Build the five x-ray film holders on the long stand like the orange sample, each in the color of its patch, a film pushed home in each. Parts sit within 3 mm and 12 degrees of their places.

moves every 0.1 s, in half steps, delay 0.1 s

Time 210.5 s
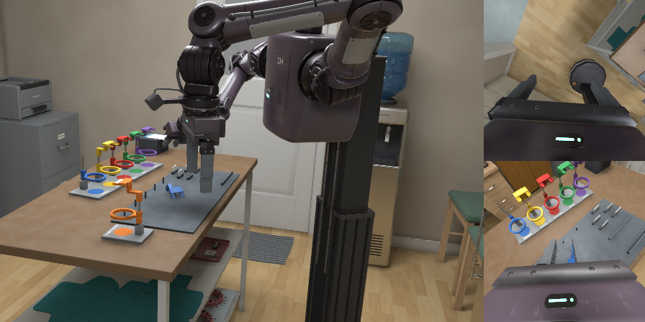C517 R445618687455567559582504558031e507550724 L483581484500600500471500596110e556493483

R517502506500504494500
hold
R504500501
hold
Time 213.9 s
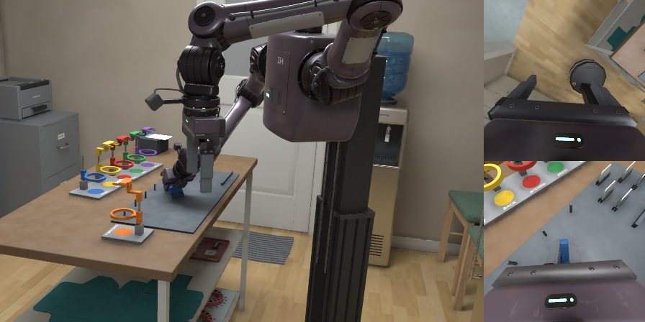C517 R442661698460568561583500555014e515573717 L483581484500600500471500596110e556493483

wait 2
R502472501
R500444500
R483428494497496497500e547510499
R462422493494492492500
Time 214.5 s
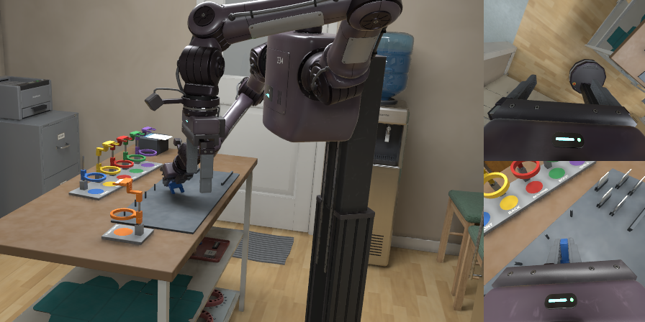C517 R442655698459569561583500555014e517570719 L483581484500600500471500596110e556493483

R438424495491486488500
R419430495488482485500
R408432496487480483500
R403434494485476482500
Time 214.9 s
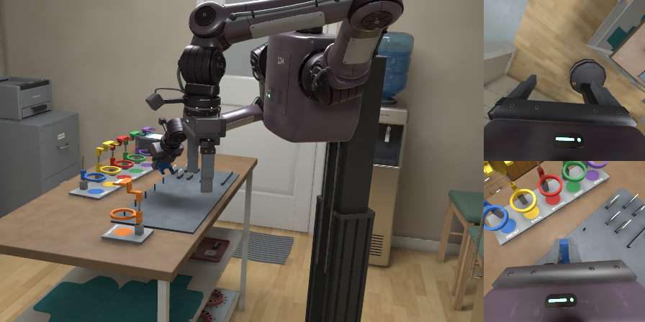C517 R429639696461576551577497564014e532589706 L483581484500600500471500596110e556493483

R400440490483476481500
R396448487484474480500
R392454488484472480500
R388462486482472479500
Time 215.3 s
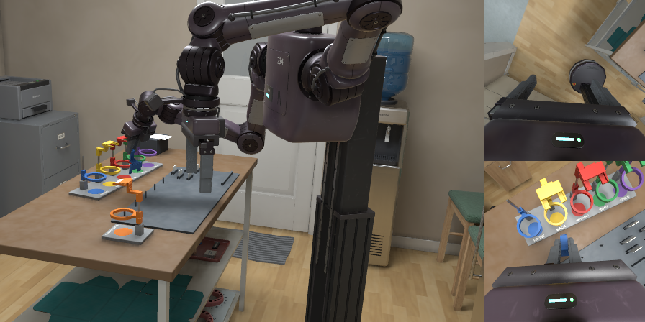C517 R406626694466587534563494577014e511606678 L483581483500600500471500596110e556493483

R388474486482474479500
R392484488483474481500
R403492492484476484500
R420500493488480487500
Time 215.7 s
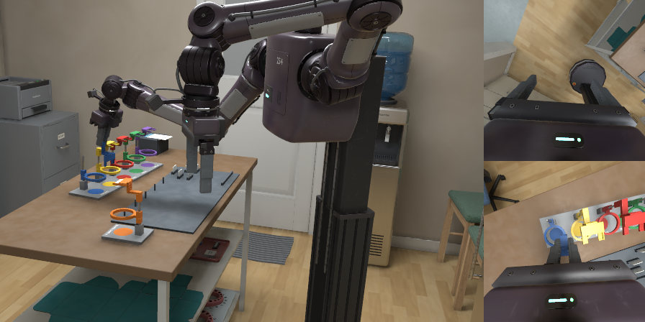C517 R381621691477596515545496589014e479594668 L483581483500600500471500596110e556493483

R446514498493488491500
R476530502495496496500
R494530504
hold
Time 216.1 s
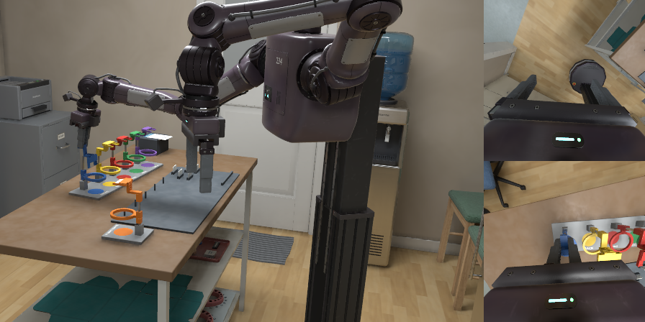C517 R368625689484599506534500594014e465579670 L483581484500600500471500596110e557493483

R503500503502500501500
hold
hold
hold
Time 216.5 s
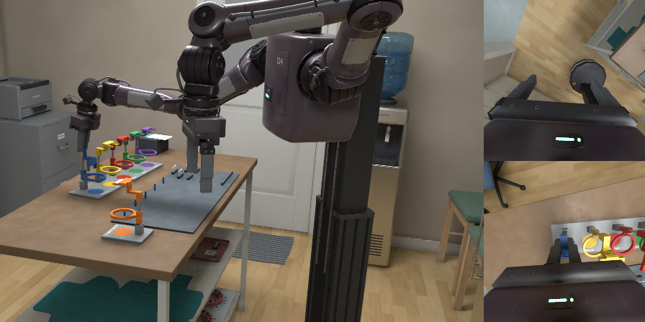C517 R368627689484598506534500594014e465579670 L483581484500600500471500596110e556493483

hold
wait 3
R512492491495512502500
R519484483489524507500
R526478475486532510500
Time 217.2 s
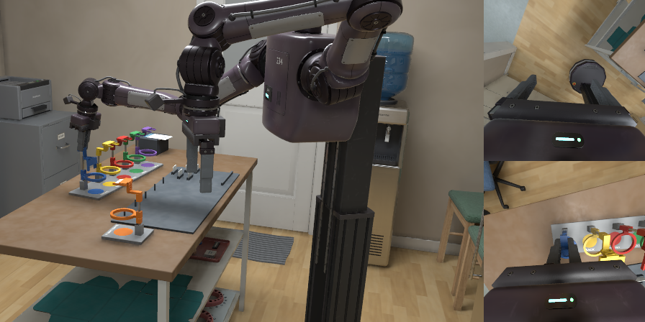C517 R368626689483598505538501592014e466580669 L483581484500600500471500596110e556493483

R531472471484540509500
R532472469482544509500
R532474469482546510500
R532476469482546510500
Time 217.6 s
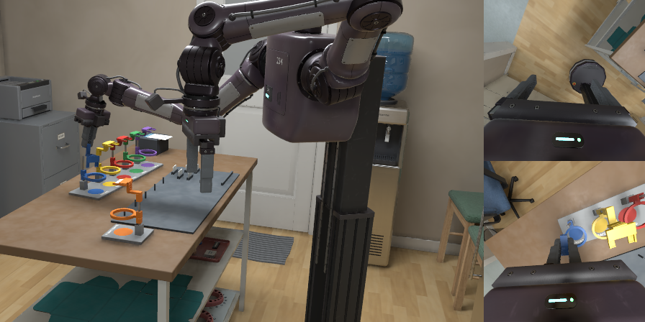C517 R374621683476597499562516577014e472589662 L483581484500600500471500596110e556493483

R531476471482544510500
R531478471482544510500
R533480471483544511500
R531480471483544511500
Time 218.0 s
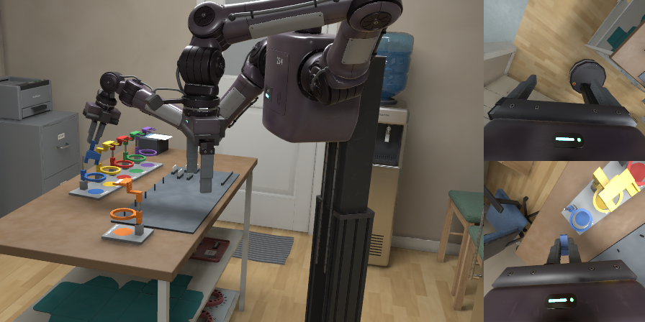C517 R381616676467594495582531547014e480597654 L483581483500600500471500596110e556493483

R531480473482544510500
R531480473482544510500
R531482473482544510500
R531482473482544510500
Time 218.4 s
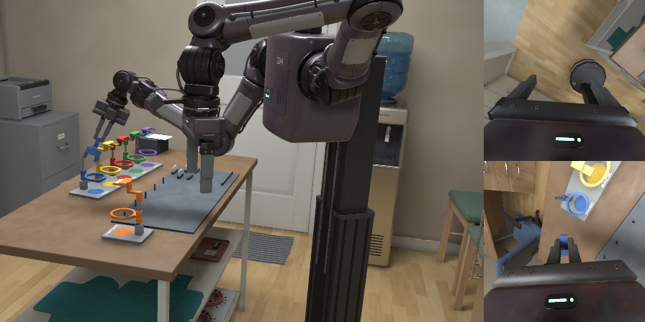C517 R388611669457590496590543511014e489603650 L483581483500600500471500596110e556493483

R531480473481544512500
R530480474482544510500
R529482478484540509500
R522486485487532508500
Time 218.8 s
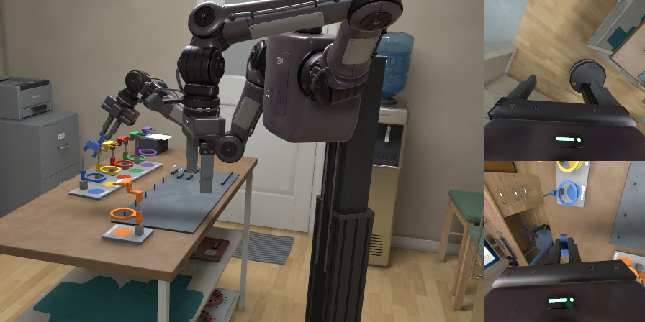C517 R394607663449586500583550474014e499607652 L483581483500600500471500596110e556493483

R517492489490522505500
R510496495495512502500
R504496499497506501500
hold
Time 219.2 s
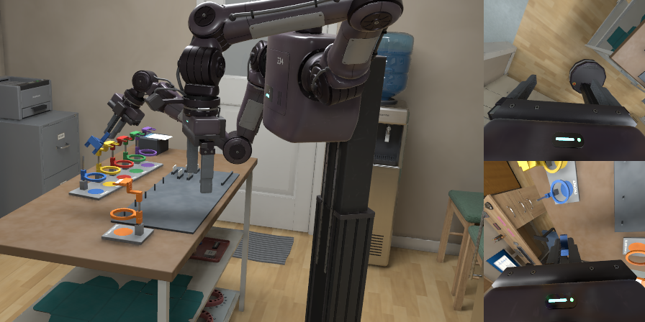C517 R398605660445583503574551456014e504608657 L483581483500600500471500596110e556493483

R502498501
hold
hold
B499500499
B495497490
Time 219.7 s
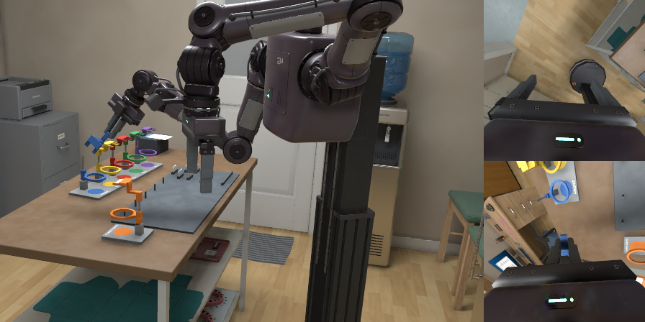C517 R398605660445584503574550455014e504608657 L483581483500600500471500596110e556493483

B487493473
B479490456
B473488445
B472487442
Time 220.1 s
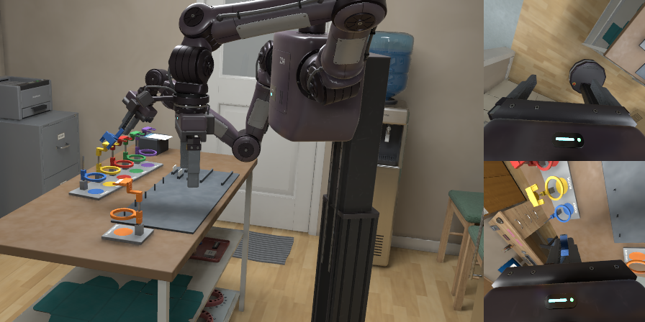C517 R410605680446584509569550448014e512608665 L477581496500600501481500598110e552493487

R504498501499500502500 B474487446
B480490458
B488494475
R496500492
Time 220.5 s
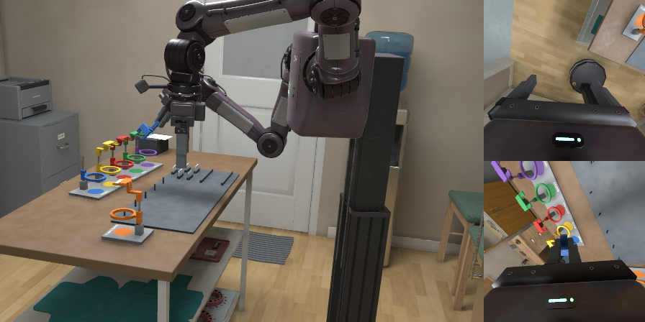C517 R433605710447583516560551438014e533608680 L472580518500600500496500600110e542493498

hold
hold
hold
hold
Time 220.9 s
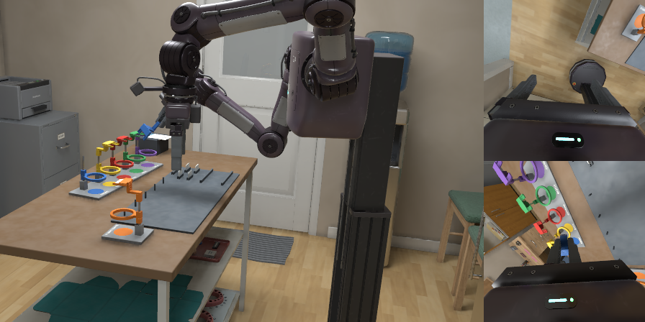C517 R432605709448583517560551438014e534608681 L470582517501600500496500600110e541493499

hold
hold
hold
hold
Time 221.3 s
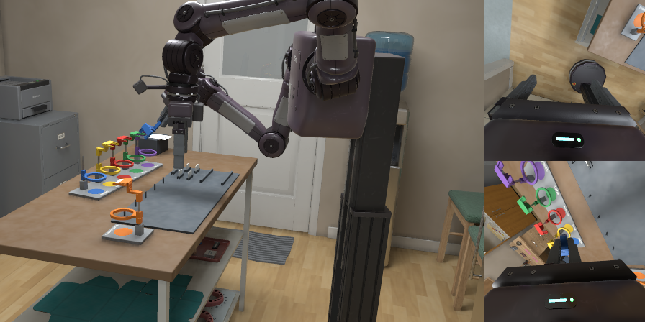C517 R433605710447583517560551438014e534608681 L471581518500600500496500600110e541493499

hold
R508500494497510503500
R513500486493522508500
R518500479490532511500
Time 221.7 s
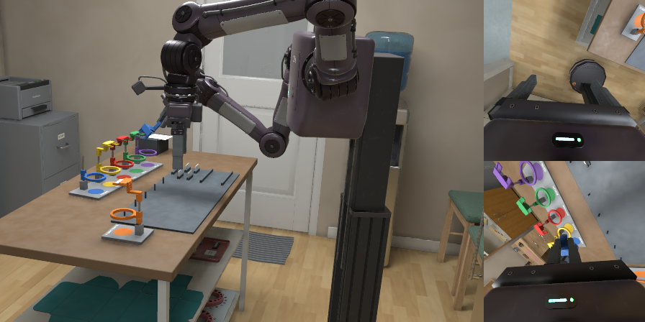C517 R433605708447583519555550434014e535609682 L470581518500600500496500600110e541493499

R522500474487538514500
R523502472485542514500
R521504469485542514500
R521508469484542516500
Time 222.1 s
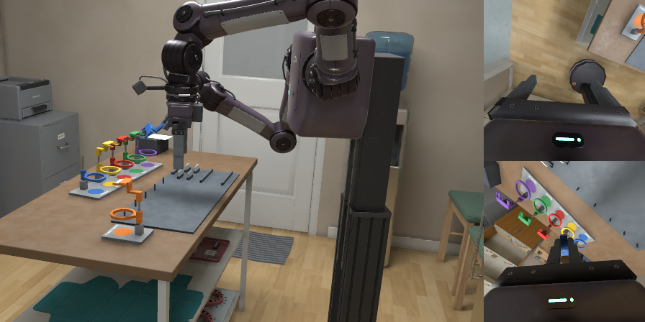C517 R438606702445579527527547416014e543607694 L471581518500600500496500600110e541493499

R524510468484544516500
R526518469485544514500
R525524471485544514500
R524532468484544516500
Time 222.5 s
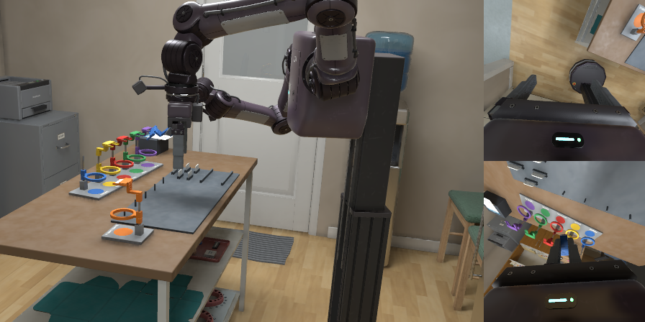C517 R443609695447576537492539408014e543596716 L471581518500600500496500600110e541493499

R524542468484544516500
R526550469482544515500
R526556467482544515500
R526564467485544514500
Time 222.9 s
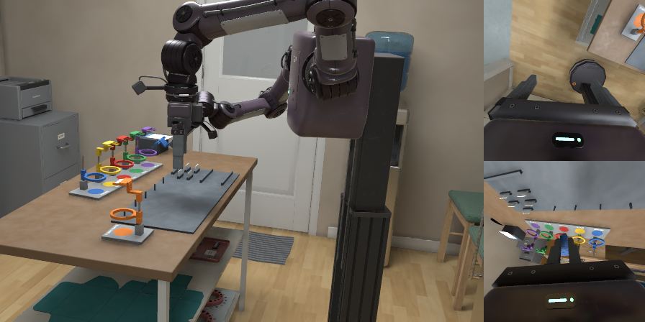C517 R448619688452575545457525413014e535583727 L471581518500600500496500600110e541493499

R526570467485544514500
R527572465484544516500
R527570465484542516500
R525568471487536512500
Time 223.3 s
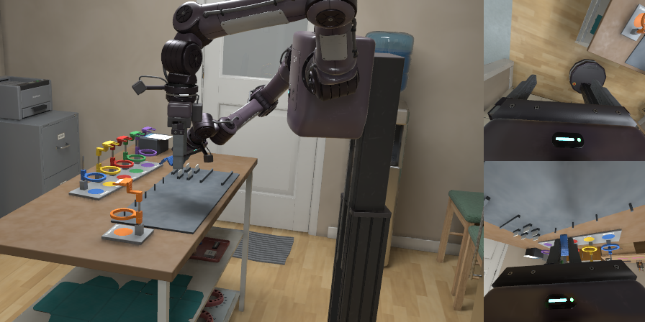C517 R453633682459575551431512428014e526582724 L471581518500600500496500600110e541493499

R521568478490530511500
R513570488494518506500
R506572494495508502500
R505562498
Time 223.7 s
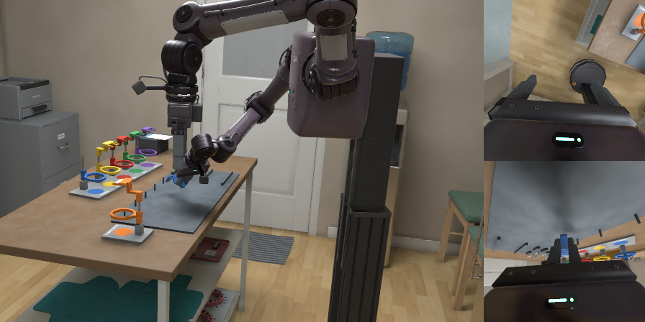C517 R456651677465577554416501445014e523587717 L471581518500600500496500600110e541493499

R504544501
R501522503
R502506501
hold
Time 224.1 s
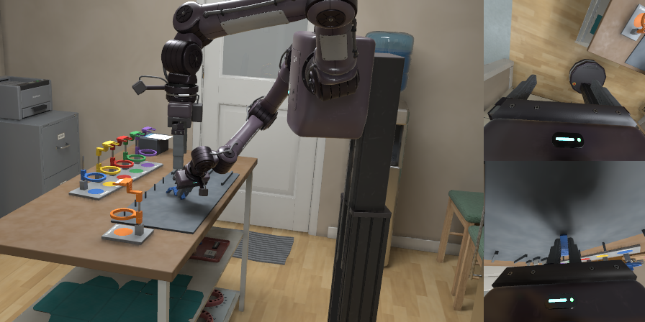C517 R457659677465577554416500446014e525592713 L471581518500600500496500600110e541493499

hold
R502498501500500500540
R502498501500500500540
R502498501500500500540
R502498501500500500540
R502498501500500500540
R502498501500500500531
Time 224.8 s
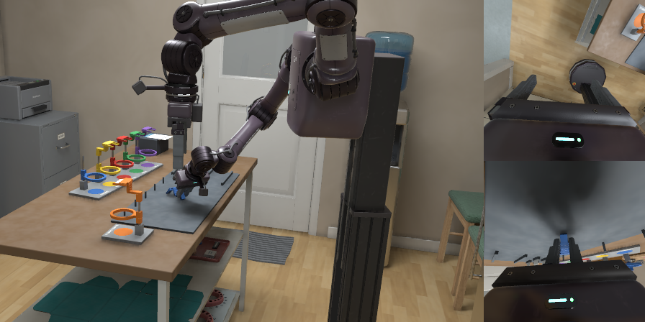C517 R457659677466577554416500446024e525592713 L471581518500600500496500600110e541493499

hold
hold
hold
hold
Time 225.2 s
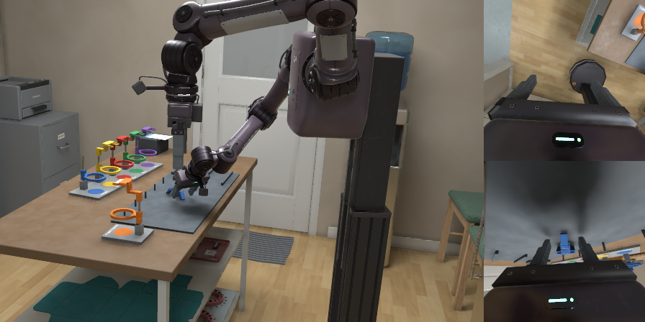C517 R457659677466577554416500446055e525592713 L471581518500600500496500600110e541493499

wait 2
R510480489
R519458477
R519446475
R515438480
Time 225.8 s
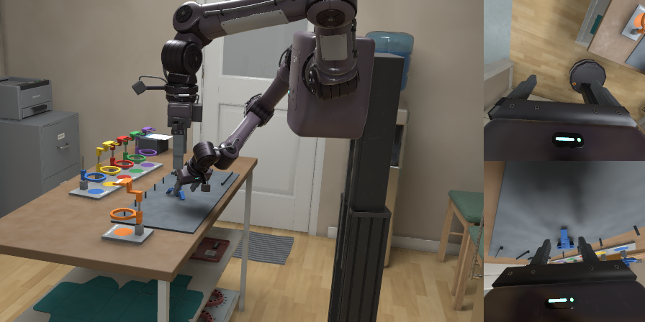C517 R459653673465577554416500446055e522589715 L471581518500600500496500600110e541493499

R511422487
R507414492e472466514
R505430498
R504454499
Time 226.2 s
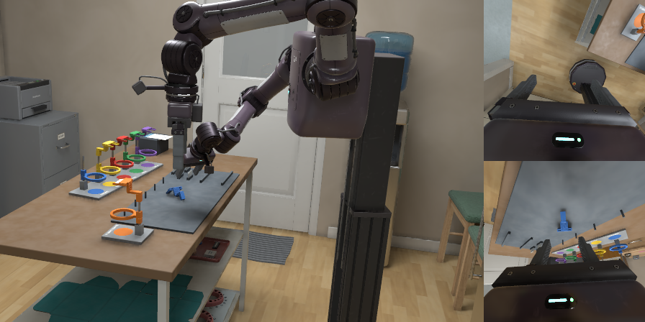C517 R461636670465577553416500445055e517582718 L471581518500600500496500600110e541493499

R504478499
hold
hold
hold
hold
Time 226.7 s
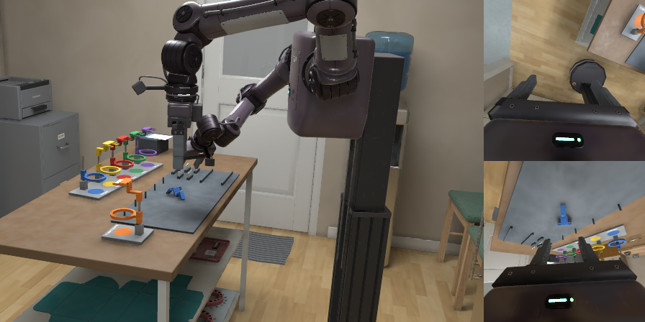C517 R461632670466577554416500446055e515580719 L471581518500600500496500600110e541493499

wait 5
R490474505502500511495
R474446508505500523485
R463418510508500532500
R456402512510500539479
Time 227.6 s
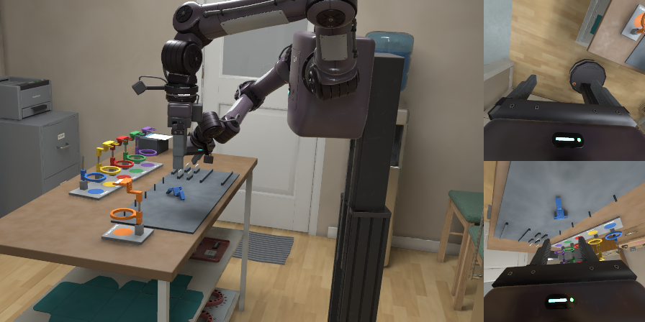C517 R458626671459573555416494446055e513576721 L471581518500600500496500600110e541493499

R457404513510500539500
R465418509507500534500
R478444507505500523500
R490468505502500511500
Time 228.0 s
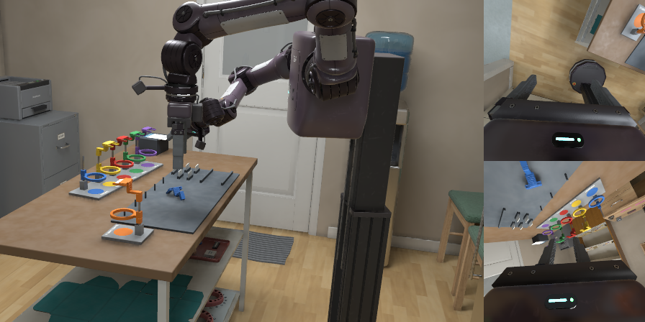C517 R449606673441554559421474445034e507562724 L471581518500600500496500600110e541493499

R497486503
R499496502499500502497
hold
hold
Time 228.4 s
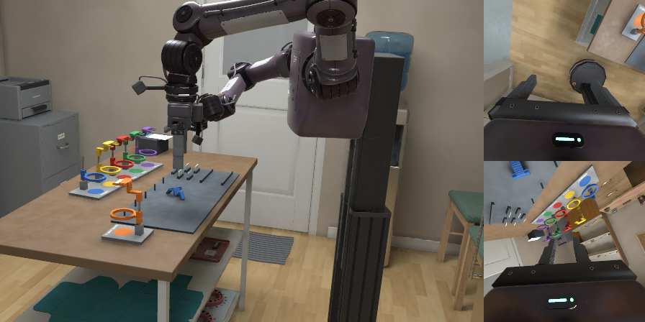C517 R447602673438550560422470444034e506560725 L471581518500600500496500600110e541493499

R504500501
hold
hold
hold
B503499505
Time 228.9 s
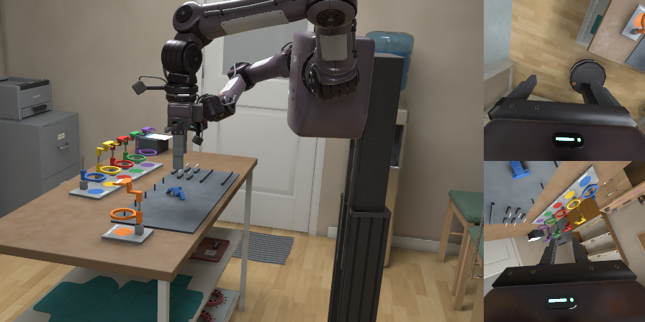C517 R447602673438550560422470444031e506560725 L471581518500600500496500600110e541493499

B511496518
B522492535
B531489550
B536488558
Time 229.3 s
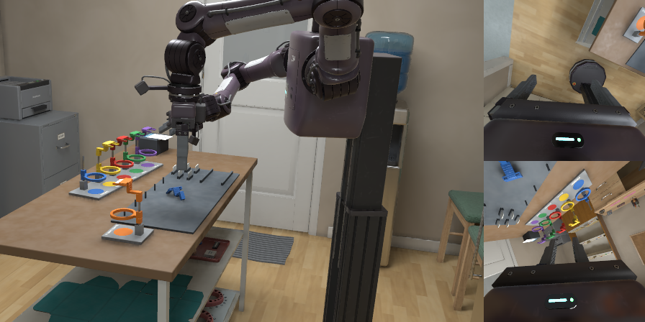C517 R440602668434550556426470440031e496560722 L473581514500600500491500600110e543493499

B536488558
B531489551
B523492539
B512496522
